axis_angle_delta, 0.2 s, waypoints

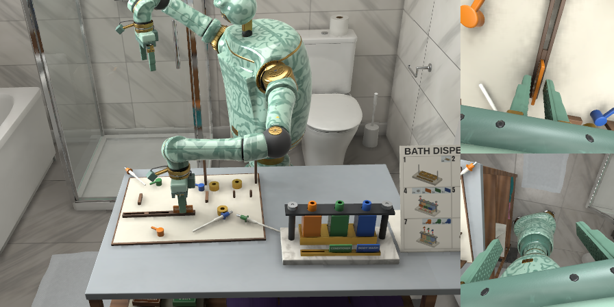R 443 -119 322, 0 0 -100, 0 -100 0, 110. L 508 402 40, -1 0 -100, -38 -93 0, 20. Base. Camera 848 1663 1032, -32 -79 -53, -92 39 -3

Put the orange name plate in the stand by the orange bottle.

right position: 0.0 0.0 0.0
left position: 0.0 0.0 0.0; gripper: 0.0
base: 0.0 0.0 0.0
